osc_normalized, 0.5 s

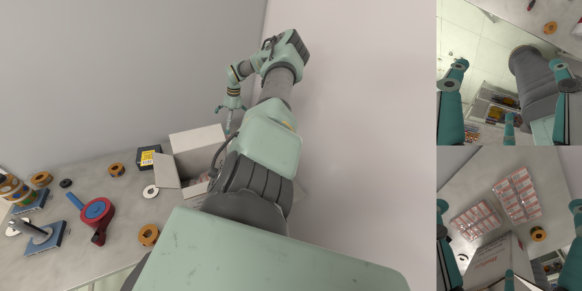R 181 -760 991, 1 1 -100, -89 45 0, 142, tips 0 -103 132, 89 51 133, -89 52 133. L 371 82 1243, 1 0 -100, 0 -100 0, 142, tips 0 82 147, 71 -41 147, -71 -41 147. Base. Head -73 44. Camera 47 -82 1482, 21 -69 -69, -96 -29 0

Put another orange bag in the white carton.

[-0.014, -0.109, -0.549, -0.001, -0.003, 0.141, -1.00, 0.000, 0.000, 0.000, 0.000, 0.000, 0.000, 0.000, 0.000, 0.000, 0.001, -0.002, 0.000, 0.000, 0.000, 0.000, -1.00, 0.000, 0.000, 0.000, 0.000, 0.000, 0.000, 0.000, 0.000, 0.000, 0.000, 0.000, 0.000, 0.000, 0.000]
